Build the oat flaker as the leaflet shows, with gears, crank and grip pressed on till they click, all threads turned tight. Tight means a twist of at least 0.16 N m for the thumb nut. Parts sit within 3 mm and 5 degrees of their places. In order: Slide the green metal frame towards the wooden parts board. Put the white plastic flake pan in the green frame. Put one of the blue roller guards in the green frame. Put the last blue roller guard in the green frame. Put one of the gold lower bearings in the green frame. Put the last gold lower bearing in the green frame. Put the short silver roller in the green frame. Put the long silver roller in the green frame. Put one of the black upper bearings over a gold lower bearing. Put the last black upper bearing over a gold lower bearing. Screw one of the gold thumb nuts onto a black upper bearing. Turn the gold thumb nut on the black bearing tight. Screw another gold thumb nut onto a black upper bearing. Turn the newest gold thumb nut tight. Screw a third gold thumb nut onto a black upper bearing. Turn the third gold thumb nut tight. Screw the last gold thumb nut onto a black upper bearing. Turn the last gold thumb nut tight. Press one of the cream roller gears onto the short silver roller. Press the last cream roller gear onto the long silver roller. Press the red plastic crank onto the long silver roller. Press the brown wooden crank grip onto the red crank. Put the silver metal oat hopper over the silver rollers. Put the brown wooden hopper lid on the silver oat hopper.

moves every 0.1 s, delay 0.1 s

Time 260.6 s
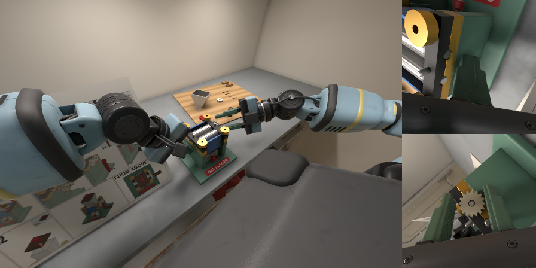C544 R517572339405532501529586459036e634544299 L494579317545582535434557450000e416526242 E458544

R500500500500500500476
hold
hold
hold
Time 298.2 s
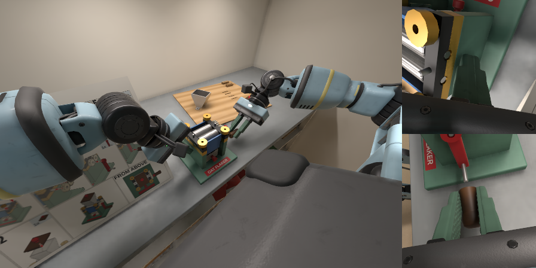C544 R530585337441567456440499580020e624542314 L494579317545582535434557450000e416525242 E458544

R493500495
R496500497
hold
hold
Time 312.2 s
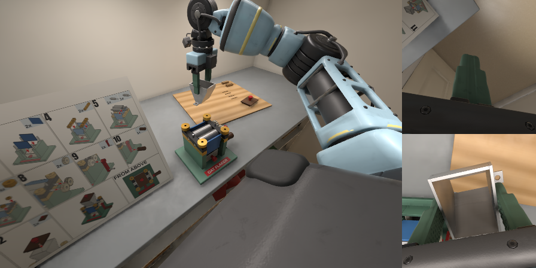C544 R505557369499600501561500580058e572525342 L395535218499600500477500403000e391517149 E458544

R502471447499510500500
R501472447499509500500
R501476446500509500500e503484495
R501483445500509500500e503485495
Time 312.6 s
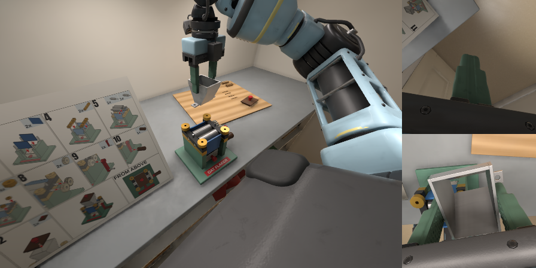C544 R506545346499600501571500570058e577521340 L395535218499600500477500403000e391517149 E458544

R502499450499507500500e503493497
R501516459499505500500e503500499
R500520472499504500500
R500517484499503500500
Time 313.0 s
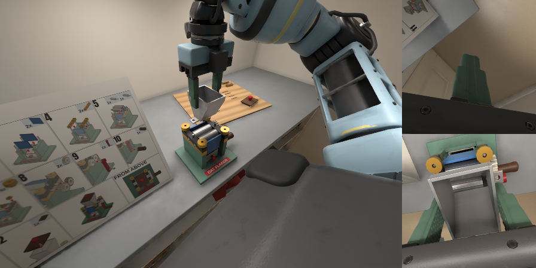C544 R507547326500600501578500563058e578517338 L395535218499600500477500403000e391517149 E458544

R500510493
hold
hold
hold
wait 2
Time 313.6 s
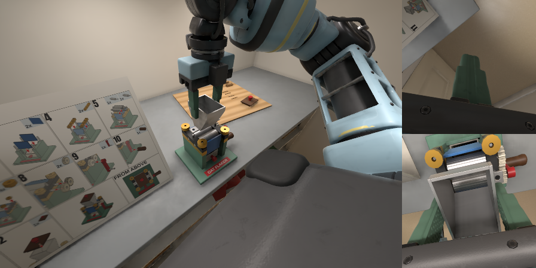C544 R507550324499600500579500561058e579519339 L395535218499600500477500403000e391517149 E458544

R499499500
hold
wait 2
R500506500
R500512500
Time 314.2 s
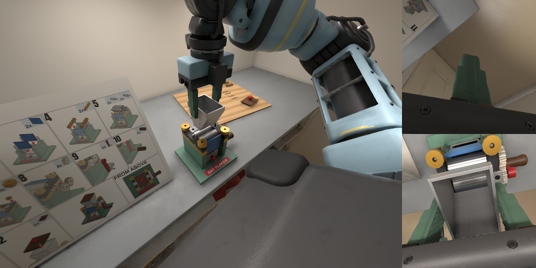C544 R506551324499600500579500561058e579519339 L395535218499600500477500403000e391517149 E458544

R500513500
R500511500
R500510500
R500509499
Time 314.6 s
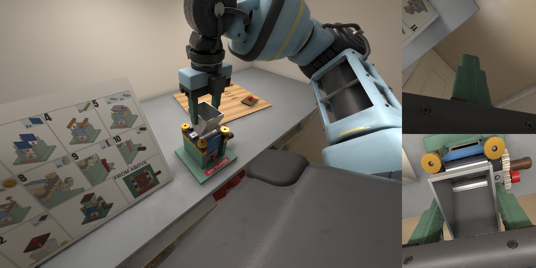C544 R506556324499600500579500561058e579521339 L395535218499600500477500403000e391517149 E458544

R500509500
R500511500
R500514500
R500516500
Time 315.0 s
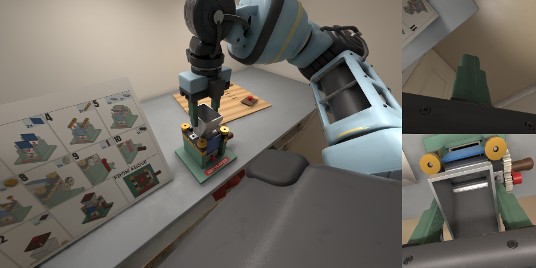C544 R506557324499600501579500561058e579522340 L395535218499600501477500403000e391517150 E458544

hold
hold
R500511500
R500507500
R500503500500500500500
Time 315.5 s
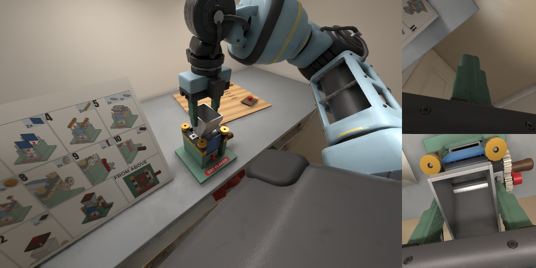C544 R506557324499600501579500561058e579522340 L395535218499600500477500403000e391517150 E458544

R500501500500500500510
R500500500500500500509
hold
hold
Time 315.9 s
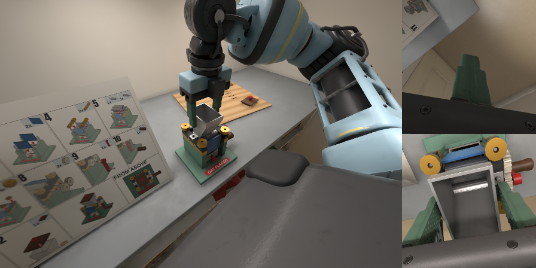C544 R506557324499600501579500561067e579522339 L395535218499600500477500403000e391517149 E458544

hold
hold
R500490500
R500480501
R503474504
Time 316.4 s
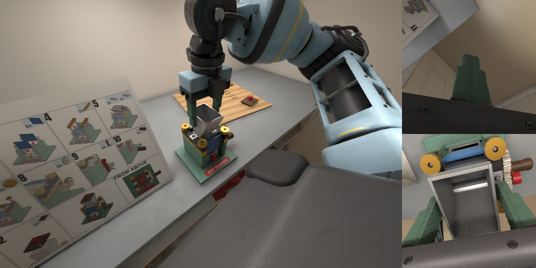C544 R506556324499600501579500561067e579521339 L395535218499600500477500403000e391517149 E458544

R506474511e503490496
R509477525500499500500e507493496 L500500500
R509484539500499500473
R505499549500499500500
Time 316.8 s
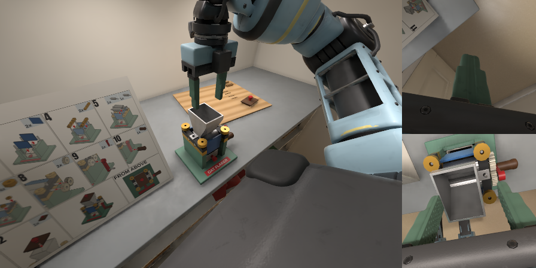C544 R509544329499600501579500561067e580518338 L395535218499600500477500403000e391517149 E458544

R501513554500498499500
R504519555
R510521553500498500500
R521521549501498500500
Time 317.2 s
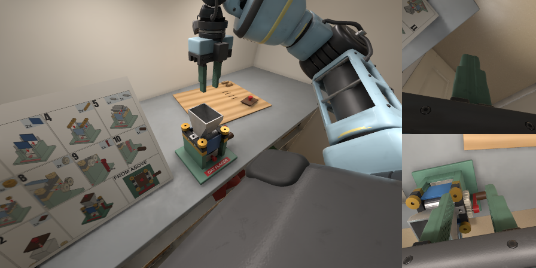C544 R510547352499600500578500563040e581522339 L395535218499600500477500403000e391517149 E458544

R531521545501498500500
R538520540501498500500e524510494
R543519536501498500500
R544518534500498500500
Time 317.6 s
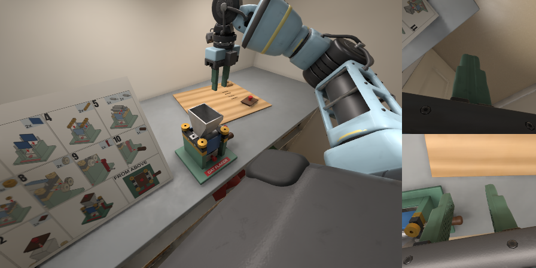C544 R523556372499600500575501566040e587527338 L395535218499600500477500403000e391517149 E458544

R544519533500498500500
R544519534500498500500
R545518534500498499500
R545519534501498499500
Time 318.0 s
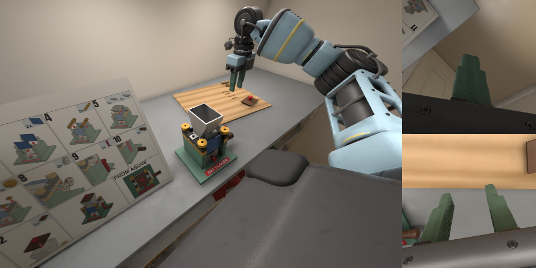C544 R542564387498600500573501568040e595532336 L395535218499600500477500403000e391517149 E458544

R543519533501498500500
R538518532500498500500
R532517530
R521514523
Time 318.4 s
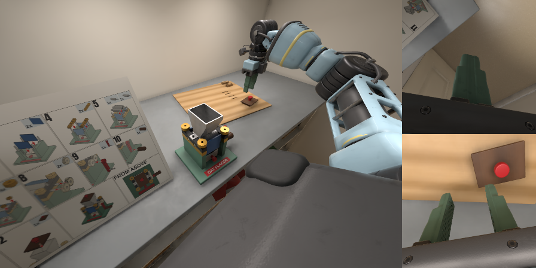C544 R561573402499600500571501570040e596535336 L395535218499600500477500403000e391517149 E458544

R512509516501499500500e491498503
R505505508e495497503
R501501502
hold
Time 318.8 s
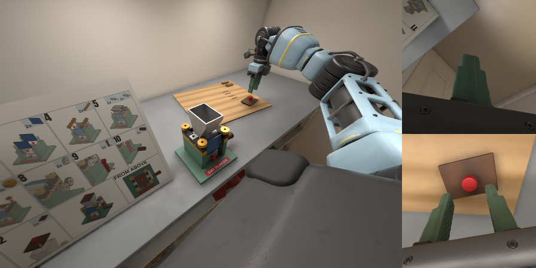C544 R568577409499600500570501571040e593535337 L395535218499600500477500403000e391517149 E458544

hold
R499507501
R499515501
R500520500
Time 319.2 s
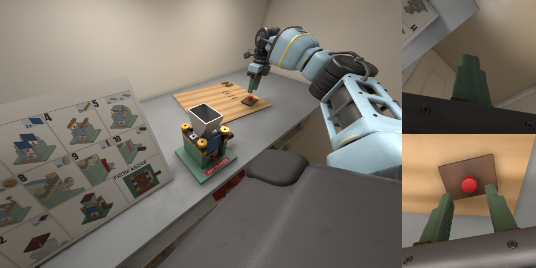C544 R567578409499600500570501571040e593535337 L395535218499600500477500403000e391517149 E458544

R500520500
R500516500
R500512499
R500506499
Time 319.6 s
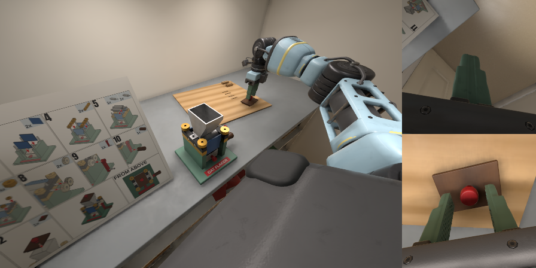C544 R567586409499600500571501571040e594538337 L395535218499600500477500403000e391517149 E458544

R500502500
hold
R500500500500500499460
hold
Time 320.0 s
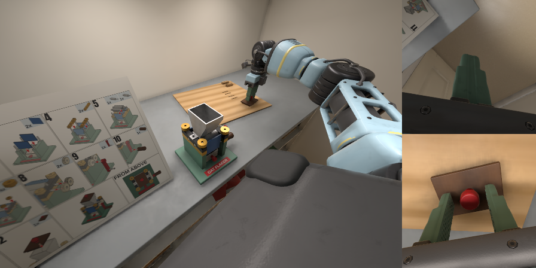C544 R567588409499600500571501571040e594538337 L395535218499600500477500403000e391517149 E458544

R500499500500500500500
hold
R500500500
hold
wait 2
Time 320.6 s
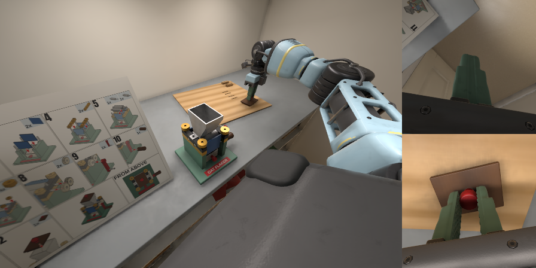C544 R567588409499600500571500571020e594538337 L395535218499600500477500403000e391517149 E458544

R498491497500499500500
R493481491500498500500
R482477481500494500500
R472476472500489500500
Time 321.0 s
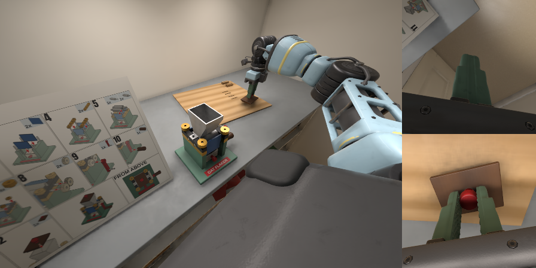C544 R565583406499600500569500573020e595537336 L395535218499600500477500403000e391517149 E458544

R464475467500485500500
R458473466499482500500
R455472466499479500500e493490502
R454473466499478500500e488486504
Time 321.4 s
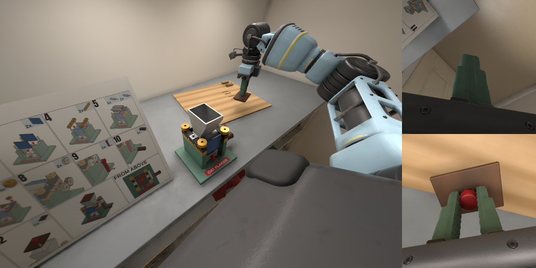C544 R549571392500600501549500587020e598536335 L395535218499600500477500403000e391517149 E458544

R455473466499477500500
R456473466499477500500
R456473466500476500500
R456473465500476500500
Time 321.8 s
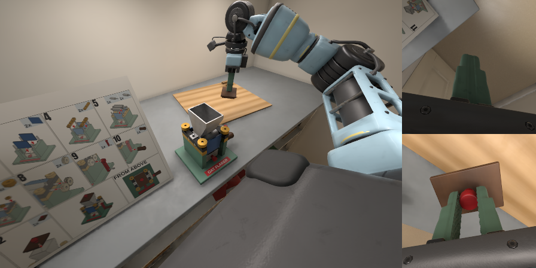C544 R529559377500600500516500599020e592530337 L395534217499600500477500403000e391517149 E458544

R459472463499476501500
R464472460499476501500
R473472454500477500500e483484501
R483471449500478500500e491483498
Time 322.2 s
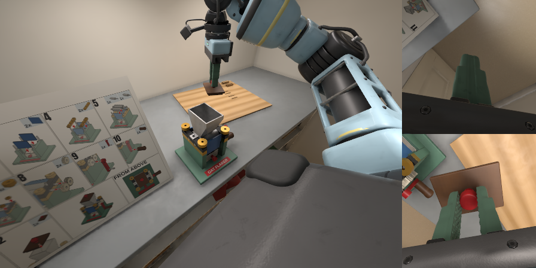C544 R513547360500600500479500598020e581524339 L395534217499600500477500403000e391517149 E458544

R493472446499479500500e495485497
R499477445499480500500e497488497
R497490448499483500500e497491498
R494503454499487500500
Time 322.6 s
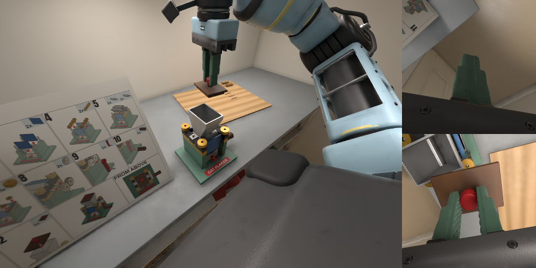C544 R509537336500600501450499586020e578518339 L395535218499600500477500403000e391517149 E458544

R492511467499491500500
R492513482499494500500
R495509493
hold
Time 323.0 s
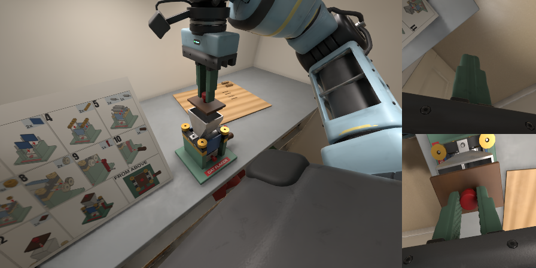C544 R506541324500600500439500579020e576517339 L395535218499600500477500403000e391517149 E458544

R500501500
hold
R500501500
R500506500
R499512499501500500500
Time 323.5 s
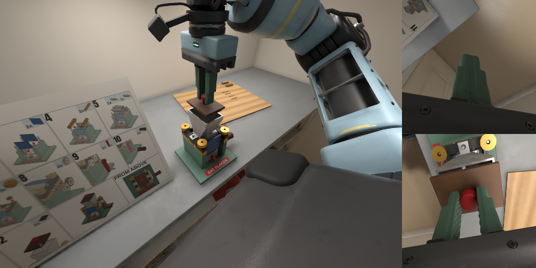C544 R506542323500600500439500579020e575517339 L395535218499600500477500403000e391517149 E458544

R499514499
R500511500
R501506500
hold
